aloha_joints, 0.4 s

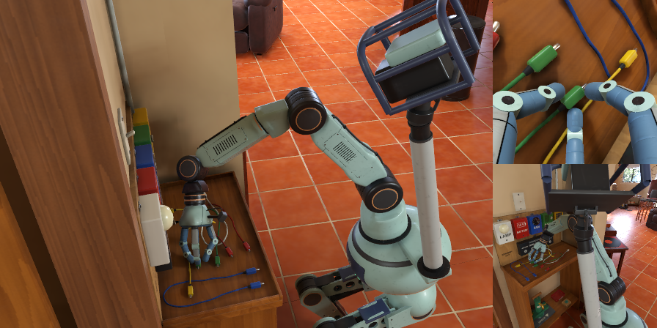R joints 5 19 88 41 62 -46, 561 93 20, 10 56 -82, 93 25 28, 25, tips 0 -20 146, 18 10 147, -18 10 147. Torso joints 19. Base. Camera 589 1074 966, -15 -82 -55, -98 21 -5
[0.095, 0.331, 1.540, 0.722, 1.090, -0.800, 0.18, 0.000, -0.020, 0.146, 0.018, 0.010, 0.147, -0.018, 0.010, 0.147, 0.019, 0.000, 0.000, 0.000]

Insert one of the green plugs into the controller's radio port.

[0.094, 0.334, 1.541, 0.722, 1.085, -0.801, 0.11, 0.000, -0.016, 0.147, 0.013, 0.008, 0.147, -0.013, 0.008, 0.146, 0.019, 0.000, 0.000, 0.000]
